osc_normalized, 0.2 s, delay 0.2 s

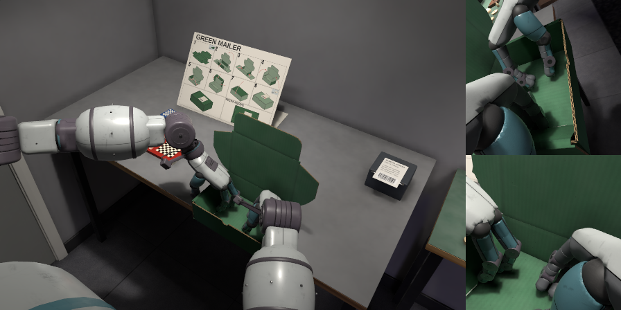R 665 -8 30, -9 41 -91, 99 17 -2, 27, tips 22 34 153, 30 81 154, 6 82 154. L 653 132 35, -5 12 -99, -36 92 13, 59, tips 22 -23 153, 30 -93 154, 5 -111 154. Base. Camera 51 -365 900, 62 43 -66, 58 -82 2

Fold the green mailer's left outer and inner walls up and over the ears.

[0.000, 0.000, 0.000, 0.000, 0.000, 0.000, 0.52, 0.000, 0.000, 0.000, 0.000, 0.000, 0.000, 0.000, 0.000, 0.000, -0.010, 0.012, 0.000, 0.015, 0.011, -0.160, 0.05, 0.000, -0.009, 0.000, 0.000, -0.013, 0.001, 0.000, 0.000, 0.000, 0.000, 0.000, 0.000]
